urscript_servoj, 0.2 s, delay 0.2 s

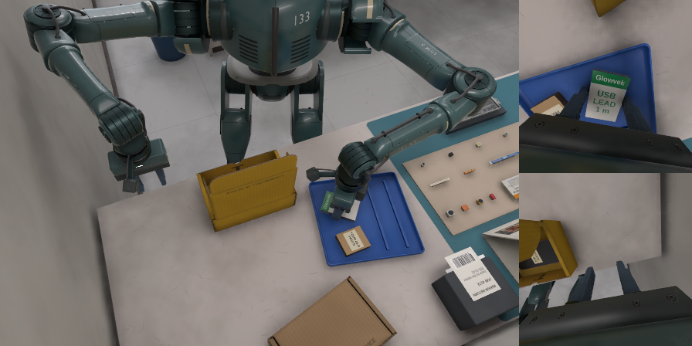R joints 121 55 -118 103 -74 84 23, 455 -281 142, 1 0 -100, 35 -94 0, 40. L joints 87 43 -96 105 86 -83 -48, 446 171 22, 0 0 -100, -94 35 0, 62. Torso joints 307. Base. Camera 864 -18 865, -52 -2 -86, -2 100 -1
servoj([2.1097, 0.9519, -2.0575, 1.7926, -1.2868, 1.4696, 0.3975]) # right
rq_move(162) # right
servoj([1.5204, 0.7462, -1.6731, 1.8281, 1.4984, -1.4517, -0.8375]) # left
rq_move(111) # left
set_torso([0.307])
set_base([0.000, 0.000, 0.0000])

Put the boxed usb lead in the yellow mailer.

rq_move(129) # left
